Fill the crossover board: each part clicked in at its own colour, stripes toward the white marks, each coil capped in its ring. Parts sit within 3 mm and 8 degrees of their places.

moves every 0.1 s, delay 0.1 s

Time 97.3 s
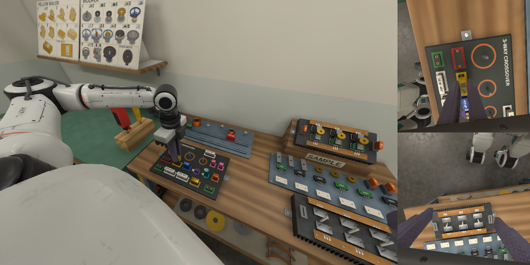C540 R591563259500600500424500565128e614508188 L476611340500600500541500591013e402538326 E541540

hold
hold
L500501500
L500503500
L500505500
L500506500
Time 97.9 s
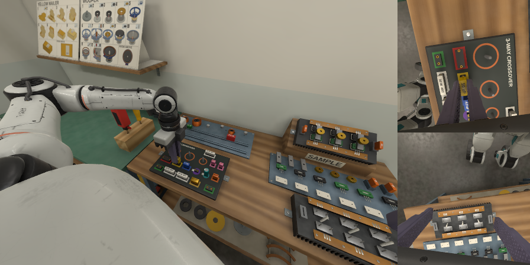C540 R591563259500600500424500565128e614508188 L476612340500600500541500591013e402538327 E541540

L500508500
L500511500
L500514500
L500516500
L500514500
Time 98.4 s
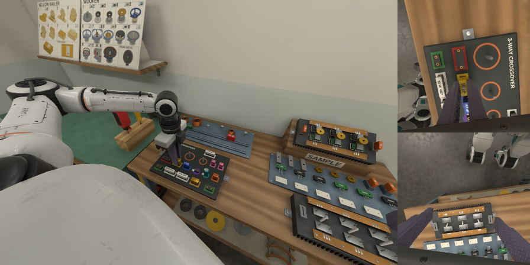C539 R591563259500600500424500565128e614508189 L476614340500600501541499591013e403539327 E541540

hold
L499507500
L499500500
L500498500
hold
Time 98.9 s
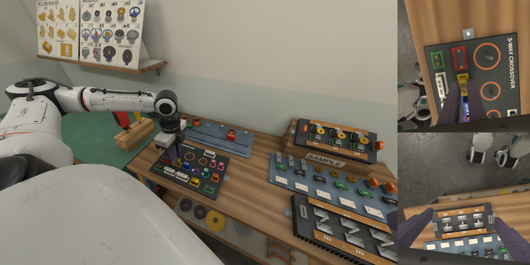C540 R591563259500600500424500565128e613508188 L476614339500600500541500591013e402539327 E541540

hold
hold
L500498500500500500510
hold
hold
hold
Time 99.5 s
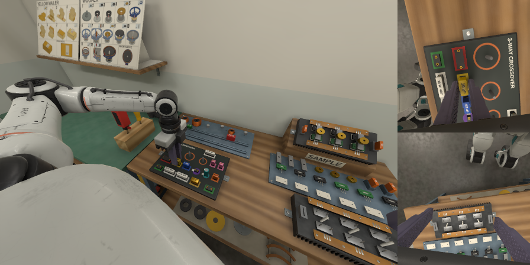C540 R591563259500600500424500565128e614508188 L476614340500600500541500591023e402539327 E541540

L500498500
L500489500
L500478503
L499473514
L498474529500500500512e505492502
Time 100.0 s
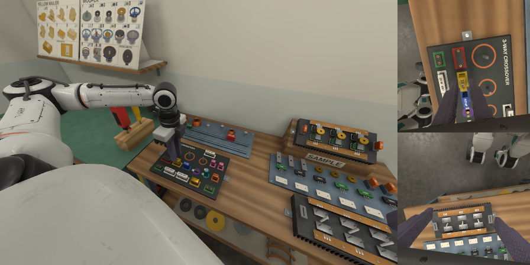C540 R591563259500600500424500565128e614508188 L476605342500600500541500591023e402538327 E541540

L498483542e508491505
L498493551
L497499555
L497501555
L497501555
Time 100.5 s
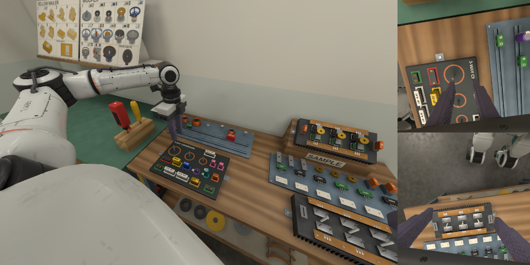C540 R591563259500600500424500565128e614508188 L474601366500600499541501591035e407534330 E541540

L498500556
L498501556
L498501555
L497501550
L498503543e535499511
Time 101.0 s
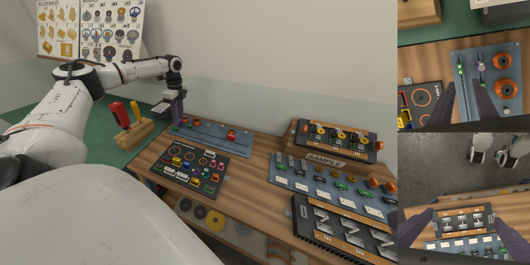C540 R591563259500600500424500565128e613508188 L473600399500600499541501591035e427532340 E541540

L499510528e525502507
L500514513e512503503
L499511504
hold
L500501501
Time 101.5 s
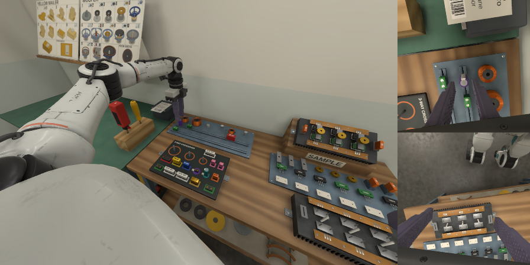C540 R591563259500600500424500565128e613508188 L472604406500600500541500591035e434533342 E541540

hold
hold
L500509500
L500518500
L500518500
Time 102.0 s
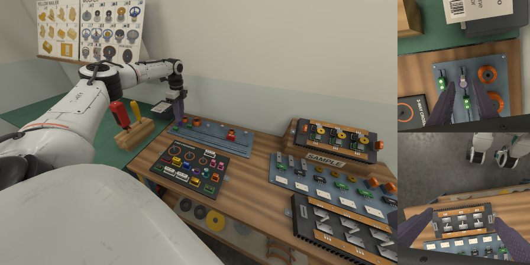C540 R591563259500600500424500565128e613508188 L472607407500600500541500591035e434533342 E541540

L500512500
L500506499
hold
hold
L500499501500500500464
hold
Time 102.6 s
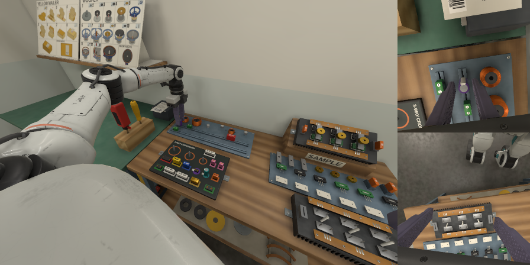C540 R591563259500600500424500565128e613508188 L472612406500600500541500591035e434536342 E541540

hold
hold
hold
hold
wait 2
L500489499
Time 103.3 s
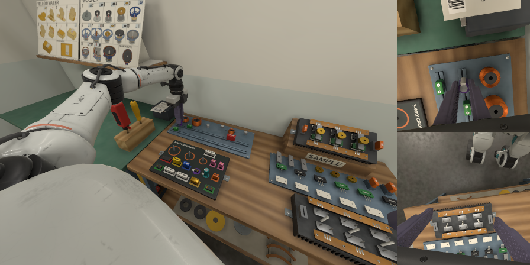C540 R591563259500600500424500565128e613508188 L472611407500600500541500591020e435536342 E541540

L501478497
L503470488
L507469477
L511478464
L514488454e475494491
